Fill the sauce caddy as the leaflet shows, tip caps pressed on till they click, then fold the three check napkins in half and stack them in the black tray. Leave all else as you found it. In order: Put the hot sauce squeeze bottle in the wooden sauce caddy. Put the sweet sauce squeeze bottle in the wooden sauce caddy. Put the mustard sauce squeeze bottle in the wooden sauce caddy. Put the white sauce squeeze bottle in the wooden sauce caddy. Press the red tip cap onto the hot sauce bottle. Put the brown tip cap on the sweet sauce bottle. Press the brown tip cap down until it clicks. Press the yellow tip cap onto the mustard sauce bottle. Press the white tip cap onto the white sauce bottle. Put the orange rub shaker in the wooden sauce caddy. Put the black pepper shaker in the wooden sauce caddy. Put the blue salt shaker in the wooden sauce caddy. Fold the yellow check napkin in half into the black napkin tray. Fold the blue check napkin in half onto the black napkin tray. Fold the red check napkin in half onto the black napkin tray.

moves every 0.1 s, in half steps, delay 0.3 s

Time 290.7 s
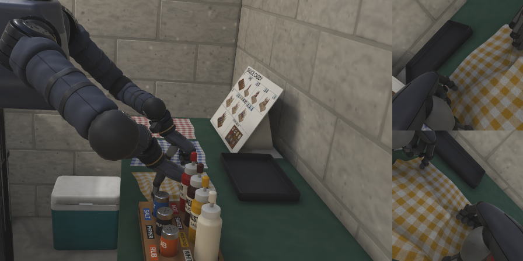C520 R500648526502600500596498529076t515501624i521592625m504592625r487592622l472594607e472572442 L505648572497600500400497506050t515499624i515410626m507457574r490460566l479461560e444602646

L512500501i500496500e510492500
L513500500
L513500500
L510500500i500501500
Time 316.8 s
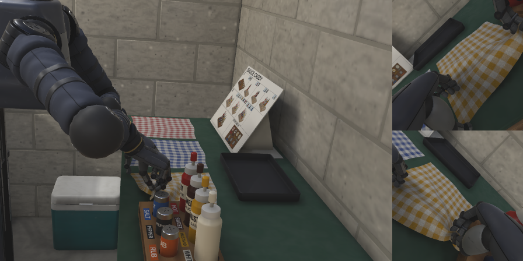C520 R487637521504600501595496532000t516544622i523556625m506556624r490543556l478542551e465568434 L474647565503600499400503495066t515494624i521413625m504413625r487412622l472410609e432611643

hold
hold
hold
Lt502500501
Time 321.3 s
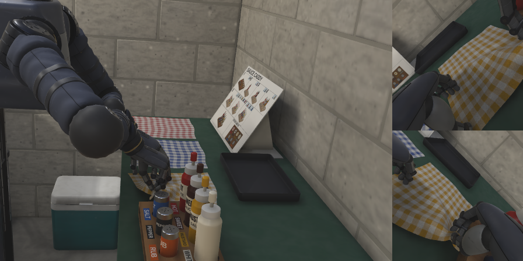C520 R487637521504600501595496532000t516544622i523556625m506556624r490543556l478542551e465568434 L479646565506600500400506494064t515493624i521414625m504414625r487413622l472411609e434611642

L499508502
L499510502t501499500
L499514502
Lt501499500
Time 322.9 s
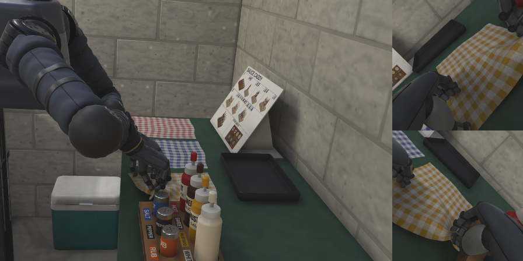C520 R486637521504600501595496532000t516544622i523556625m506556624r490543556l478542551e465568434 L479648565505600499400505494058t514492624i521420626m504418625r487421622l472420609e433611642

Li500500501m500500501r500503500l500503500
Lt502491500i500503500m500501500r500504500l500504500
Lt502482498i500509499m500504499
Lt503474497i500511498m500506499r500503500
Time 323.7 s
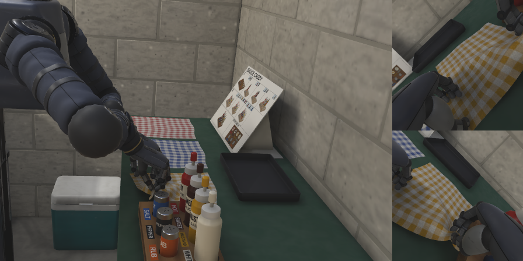C520 R486637521504600501595496532000t516544622i523556625m506556624r490543556l478542551e465568434 L478648565505600500400505494036t514480624i521432624m504425624r487426621l472424609e433611642

Lt500505501
Lt501505501
Lt501505501
Lt501506501
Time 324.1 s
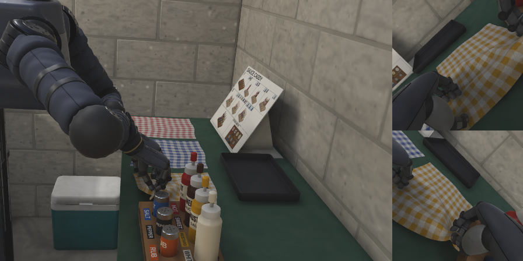C520 R487637521504600501595496532000t516544622i523556625m506556624r490543556l478542551e465568434 L479648565506600500400506494038t515478624i521426626m504426625r487425621l472423609e433611642

hold
Lt500502501i500502500r500504500l500504500
Lt501496500i500505499m500502500r500507500l500506500
Lt501488498i500508498m500504499
Lt502476494i500513497m500507498l501504500
Lt504466488i500517495m500509497r500502500
Lt504470488i500514496m500509498r500503500l500503500
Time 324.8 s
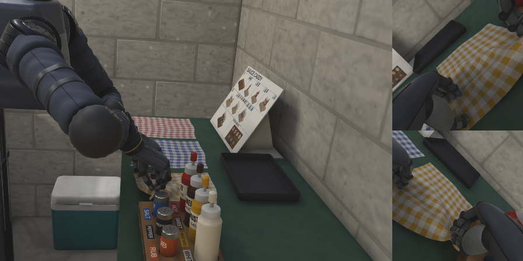C520 R486637521504600501595496532000t516544622i523556625m506556624r490543556l478542551e465568434 L479648565506600500400506494034t515478624i521430625m504427625r487430621l472428609e433611642

Lt501488495i500508498m500507499r500505500l500505500
Lt500498501i499504500m500502501r500505500l500505500
Lt499503502i499503500r500505500l500505500
L499504502t499505503i500502501m500501501r500504500l500504500
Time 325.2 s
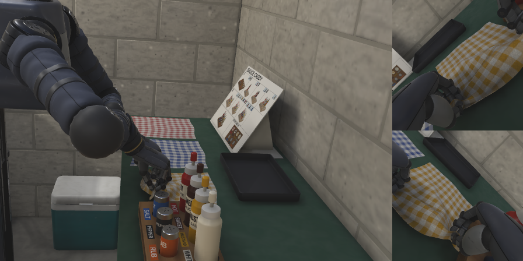C520 R487637521504600501595496532000t516544622i523556625m506556624r490543556l478542551e465568434 L479649565506600500400506494000t517454618i521441622m504437623r487434621l472432609e433611642

Lt499506503i500500501m500500501r500501500l500501500
Lt499510503i500496501m500498501r500497500l500497500
Lt499513503i500492501m500496501r500494500l500494500
Lt499514503r500494500l500494500
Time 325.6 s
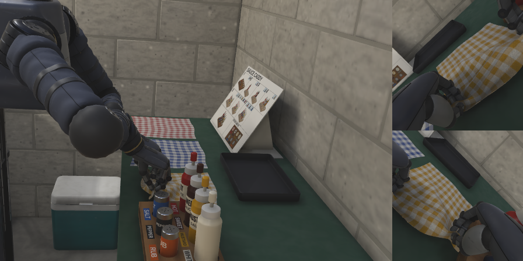C520 R487637521504600501595496532000t516544622i523556625m506556624r490543556l478542551e465568434 L480649565507600500400507494003t516458621i521442624m504438624r487440621l472438609e433611642

Lt499515504i500493502m500496502
Lt499513504i500498501m500499501r500501500l500501500
Lt499506502r500506500l500505500
Lt500499500i500504499m500502499l500506500
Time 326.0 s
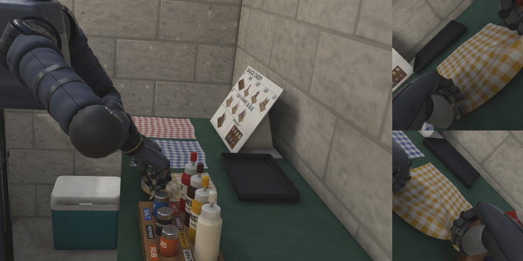C520 R487637521504600501595496532000t516544622i523556625m506556624r490543556l478542551e465568434 L480649565507600500400507494012t516462621i521435625m504435625r487434621l472432609e433611642

Lt501492498i500508498m500504499
Lt502484494i500512496m500507498
Lt502483493i500511496m500506498r500501500
Lt501490496i500506498m500506498r500502500l500501500
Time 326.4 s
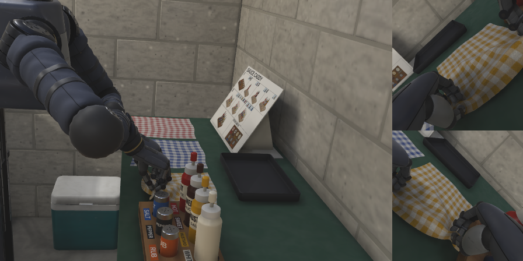C520 R487637521504600501595496532000t516544622i523556625m506556624r490543556l478542551e465568434 L480649565507600500400507494011t516462622i521436625m504435625r487439622l472437609e433611642

Lt500494498i500505499m500504499
Lt500497499i500504499l500502500
Lt499501501i500502500m500502500r500501500
Lt499503501i500501500m500501500
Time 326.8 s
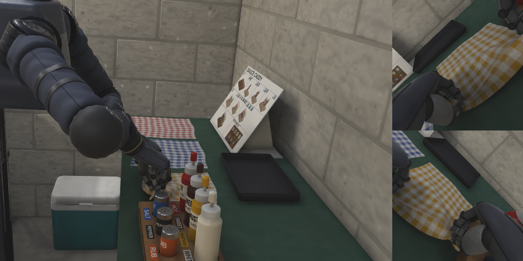C520 R487637521504600501595496532000t516544622i523556625m506556624r490543556l478542551e465568434 L480649565507600500400507494000t517455620i521441624m504438624r487441621l472438609e433611642

Lt500496499i499504499m500503500
Lt501491496i499506498m500504499r500501500
Lt501489496i499507498
Lm500505499l501501500
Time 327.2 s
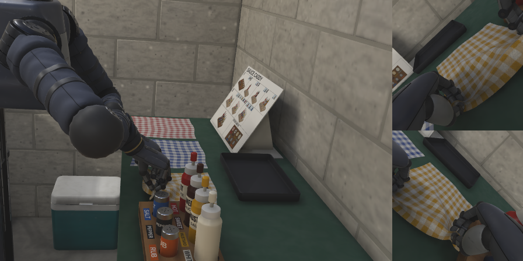C520 R487637521504600501595496532000t516544622i523556625m506556624r490543556l478542551e465568434 L480649565507600500400507494002t516457621i521441624m504439624r487442621l472440609e433611642

Lt501489496i500508498
Lt501489495r500501500l500501500
Lt501488495i500509497m501506498l500501500
Lr500501500l500501500
hold
Lr500501500l500501500
hold
R502496501 L499502502
R503492502 L500498503
R506488505 L501490506499502502500m500506498
R508484506 L504480508
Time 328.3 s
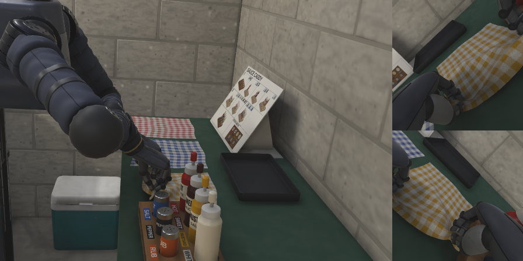C520 R487637521504600501595496532000t516544622i523556625m506556624r490543556l478542551e465568434 L480649565507600500400507494000t516455621i521442624m504439625r487444621l472442609e433611642

R509480507 L507474508500502500500
R511476509501500498500 L508468509500504500500i499510497
R513472510 L510464510t501487495e517482514
R516468512 L513460513501504498500m500505499
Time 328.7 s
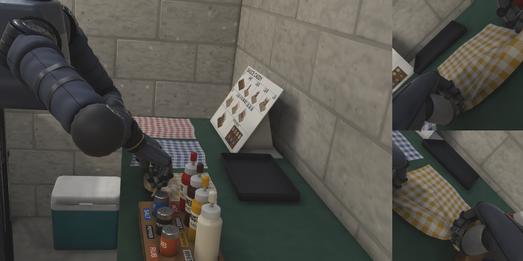C520 R488635522504600501595496532000t516544622i523556625m506556624r490543556l478542551e466567434 L480647566506600500400506495000t516455621i521441624m504441624r487444621l472442609e433610644

R520464510500500497500e517478508 L516454515501504498500t501486494r500501500l500501500
R524460511 L519450515500504500500i500511496r500502500l500502500
R525460510501498498500 L522450515500504500500m500505498
R528460509501498498500 L523452516501504498500
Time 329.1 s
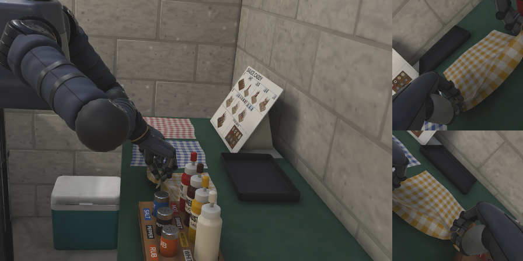C520 R491629524504600502595495532000t516544622i523556625m506556624r490543556l478542551e468565435 L482639568507600500400507498000t516455622i520441625m504441624r487444621l472442609e437607646

R527460508 L526450515500504497500
R527460511500500497500 L529450515
R527460511501500496500 L529452515498502499500m501505498e524472511
R528460509 L529452515501502498500
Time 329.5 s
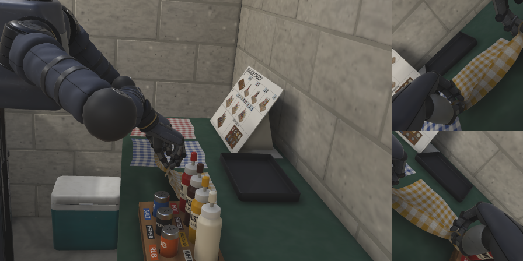C520 R496621526506600502594493532000t516544622i523556625m506556624r490543556l478542551e471560436 L487628572508600500400508501000t516455622i521441625m504442625r487446621l472444609e441603648

R528460509501498498500 L529452515501504498500
R525458510501498498500e509474505 L529452515
R525458510502500497500e509472507 L528452517498502499500
R525458510 L528452517500504497500
